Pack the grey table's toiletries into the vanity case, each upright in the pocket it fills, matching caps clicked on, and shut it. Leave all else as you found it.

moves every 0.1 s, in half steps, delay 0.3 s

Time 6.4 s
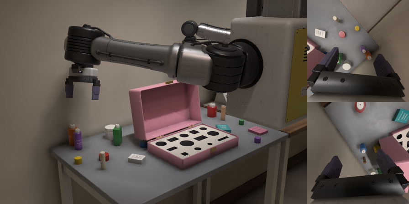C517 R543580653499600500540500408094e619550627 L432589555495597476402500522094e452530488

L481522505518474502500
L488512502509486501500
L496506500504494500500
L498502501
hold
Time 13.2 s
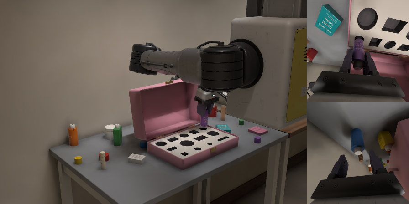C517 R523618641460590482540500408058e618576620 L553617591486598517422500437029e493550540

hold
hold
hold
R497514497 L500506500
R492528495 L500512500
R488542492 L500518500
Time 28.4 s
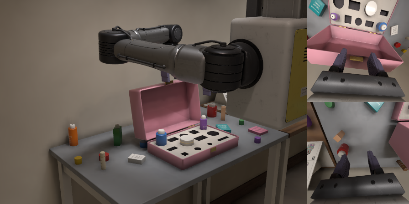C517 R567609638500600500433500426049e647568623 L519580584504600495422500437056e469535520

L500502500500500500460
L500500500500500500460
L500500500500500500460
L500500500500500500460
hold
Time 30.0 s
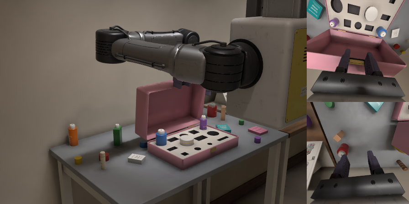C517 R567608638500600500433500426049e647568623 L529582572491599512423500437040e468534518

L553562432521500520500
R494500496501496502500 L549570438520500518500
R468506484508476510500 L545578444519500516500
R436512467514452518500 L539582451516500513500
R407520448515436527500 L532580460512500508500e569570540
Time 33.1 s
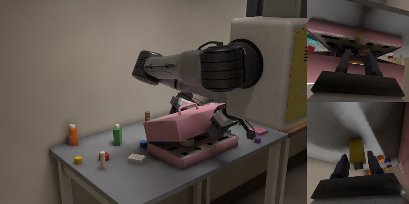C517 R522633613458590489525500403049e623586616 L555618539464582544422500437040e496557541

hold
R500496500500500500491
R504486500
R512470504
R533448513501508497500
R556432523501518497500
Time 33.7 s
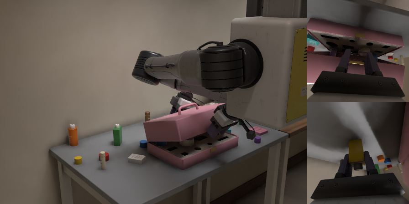C517 R522633613458590489525500403034e623586616 L555618539464582544422500437040e496557541

R584428530499526498500 L497490503
R604434531499532498500e604456514 L494478507
R618446527500538500500e620454505 L487456516
R623456525500540500500 L480440525499500498500
R626470520498540501500 L469426536493500494500
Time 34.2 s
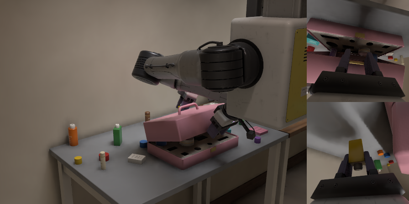C517 R533620617458590494515500401034e634580620 L555617539465583544422500437040e496557541

R618476517499536503500 L463420544487500490500
R604484514501532502500 L456422553484500487500
R583490511500526500500 L452430559481500484500e429438437
R549496505500516500500 L448438565478500483500
L443444569478500483500
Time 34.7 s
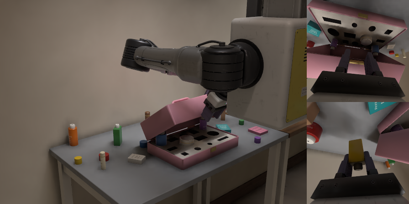C517 R564609623458590508481500402034e666569618 L550602546469587539422500437040e485543535

L441454574478500481500
L437464576476498482500
L437476576475498480500
L439484575475498480500
L445494568478500481500
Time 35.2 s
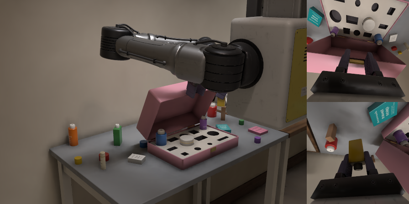C517 R576608625459590514469500405034e676564614 L537586562483596521422500437040e470532520

L452502559482500486500
L465506542487500490500
L478506526491498493500
L487506516
R500500500 L493504509497498499500
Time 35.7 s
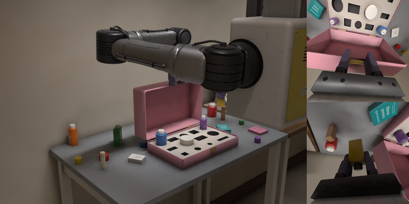C517 R576608625459590514469500405034e676564614 L523581580500600500422500437040e468535518

L495504504
hold
hold
hold
L499504498500500500512
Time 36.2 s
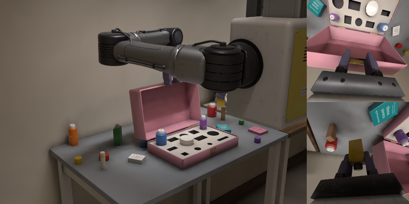C517 R576608625459590514469500405034e676564614 L519582584504600496422500437040e469537520

hold
hold
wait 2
L500500500
R492494490500502500500 L500492500e503486503
R480486476500508500500 L500478500
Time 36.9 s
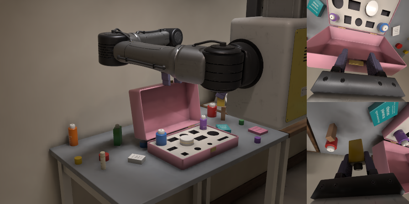C517 R576608625459590514469500405034e676564614 L519582584504600496422500437052e469537520

R465478460500514500500 L486468480501504502500
R455476451500518500500 L463468443503510503500
R449476440500522500500 L438482412508520505500
R444476434498524501500 L422504399511528506500
R441478431498524501500 L414524400514534508500
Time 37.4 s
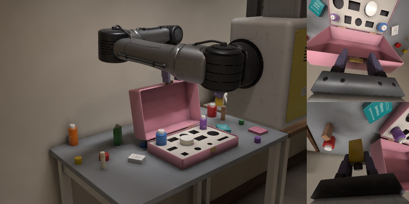C517 R572606621460590516464500407034e673566615 L518579583504600496422500438052e468534519

R439480431499524498500e391530518 L408536407516538509500e445520363
R441488431499526498500e382530511 L403548420518542508491
R441500431500526500500e385534502 L396558435520544507500
R445514435500524500500 L396570465524542506500
R452526441500522500500 L399578500526540505500
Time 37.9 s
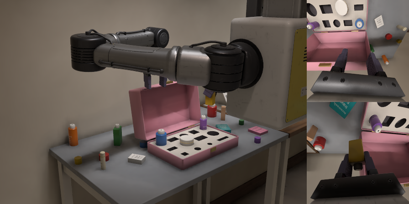C517 R558600604464590523445500416034e650574620 L499580559498600507409501459052e452536490

R459540449500520500500 L406584540527536504500
R465550460501518502500 L421582573529532502500
R473560470501516502500 L439580592526526501500e506542538
R482570477500512500500 L452578602522522500500
R490564485500508500500 L467564586517514500500
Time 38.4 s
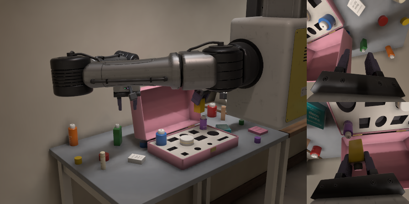C517 R545604588470590531429500430034e625584617 L473598553499596528400501495043e448547463

R495544493 L487544550508506499500
R499524498 L499524520
R500510500
hold
L501500502
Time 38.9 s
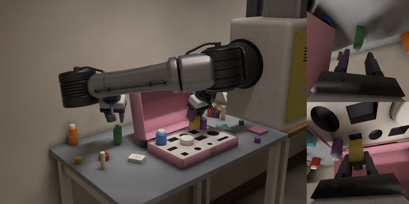C517 R540619583473590534422500437034e620594611 L462616573505590543401500512043e450557474

hold
R500500500
hold
R500502500 L501506504
R500508500500502500500 L503520507
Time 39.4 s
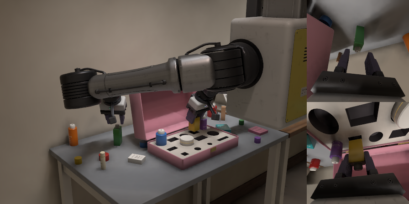C517 R540621583472590534423500437034e620595611 L462617574505590543401500511043e450558475

R502514499 L504536511
R502518499 L504544516
R500524500e506502500 L504544516
R500532500 L501536513
R500534500 L501526508
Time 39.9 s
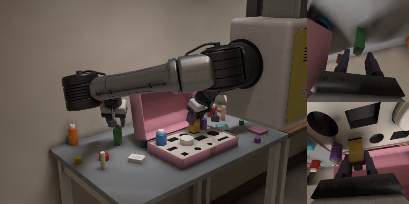C517 R540623582473590534422500437034e621595610 L462622575505590543401500511043e451560476

R502526499 L499514503
R500514500 L501506502
hold
hold
hold
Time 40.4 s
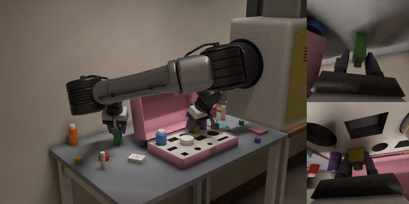C517 R540630583473590534422500437034e622597609 L463629578505590543401500511043e452564480

R500500500500500500510 L500500500500498500476
R500500500500500500507
hold
hold
hold
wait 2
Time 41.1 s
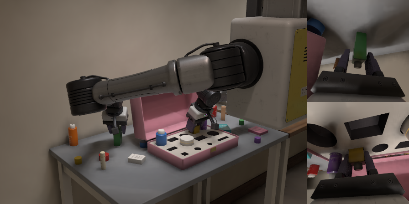C517 R540630583473590534422500437034e622597609 L463630578505590543401500510040e452564480

hold
R500498500 L500498500500500500492
R500486500 L500488496
R502468499 L500476489500502500500
R507438502 L506462472500504500500
R515416505497500499500 L512450454498508501500e485466454
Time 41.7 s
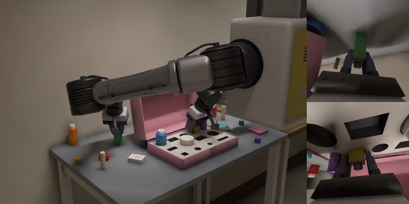C517 R541630583473590534422500437041e622597609 L463629578505590543401500510027e452564480

R533414519497500497500 L526442439496512500500e484460446
R552428534494500496500 L534440431494516500500e486460441
R569452557491502493500 L545440427496518500500e490466440
R577472573489502489523 L554438428496522500500e492468441
R580490589487500488500 L561440431496524500500e495472448
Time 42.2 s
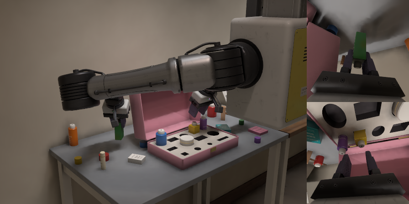C517 R545612585474591532422500437041e622591613 L466618567507591541401500517027e450558472

R576500602485500489500 L569440441498528501500e497470465
R568510611484500487500e600450504 L584450461500530500500
R562518616484500487500 L597460484503532497500
R549520622485500489500 L601472511505534496500
R539528622485500489500 L600486530507534495500
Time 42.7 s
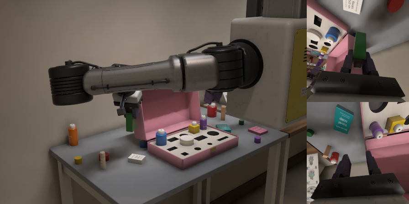C517 R564608606482596522422500438047e647580619 L482603551514592537407500537027e448550458

R525528619487500488500 L596502544507534495500
R514528615487500488500 L590516551507532495500
R504528606489500489500 L580536551505530496500
R498530595490500491500 L567550545501528497500
R492532578493498492500 L546568525498524501500
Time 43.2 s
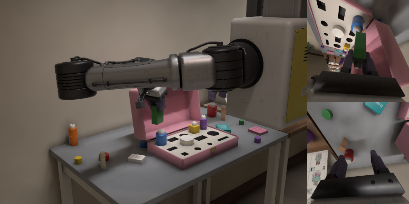C517 R575614637493599508422500437064e659572619 L507599556528590535422500562027e448550470

R490530557495498493500 L525574510497518503500
R491528531499500496500 L510560498497510503500e509520518
R495524508 L503536497e505510509
R498518501 L498514501
L498506501
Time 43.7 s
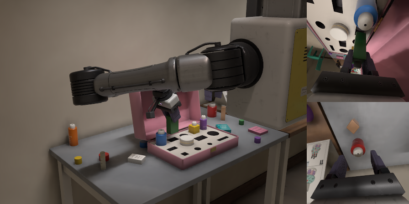C517 R574621658500600500422500437064e648573621 L520614564535590528436501577027e453559487

hold
hold
hold
hold
R499514498 L500506500
R497528499 L500512500
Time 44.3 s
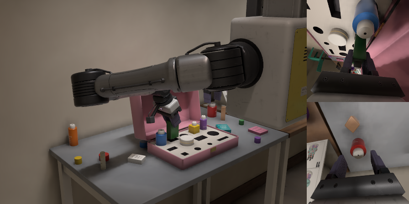C517 R574624658500600500422500437064e646575621 L520617564534590527437500578027e454561488

R499540498 L502518499
R500542500 L499520498
R501538502 L500528500
R501530502 L500534500
R500518500 L500530500
R499510498 L500520500
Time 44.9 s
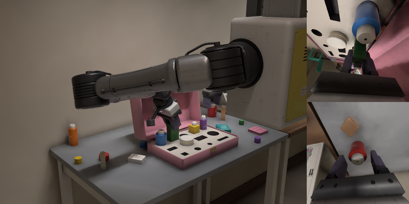C517 R574631658500600500422500437064e645578620 L520621564534590527437501578027e454563488

hold
hold
hold
hold
R500500500500500500476 L500502500500502500510
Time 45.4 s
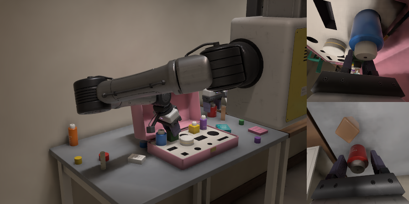C517 R574636658500600500422500437064e645579619 L520626564534590527437500578027e455566488

L500502500500502500507
hold
hold
hold
hold
R500492500 L500492500
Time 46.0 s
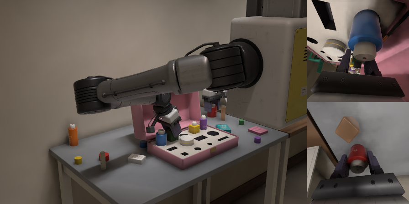C517 R574636658500600500422500437047e645579619 L520627564534590527437500578034e455566488

R500480500 L500478500
R498466490 L492458497499494503500
R496456467e517482506 L480440488496486506500
R494452440e525482503 L461436470492472507500
R494452417497500499500e526486501 L441448448489458511500
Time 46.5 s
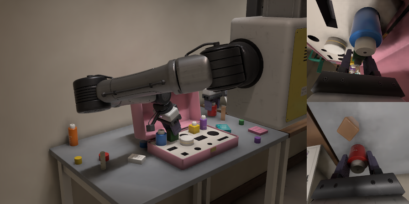C517 R574633658500600500422500437046e645579619 L520624563534590527437500578034e455566488

R492454402 L421466430484446513500
R492460391 L407482425481436512500
R493464387 L396496431478430511521e487476421
R493472383497500499500 L390510442478426509500e490478429
R493478381 L387522458478426504500
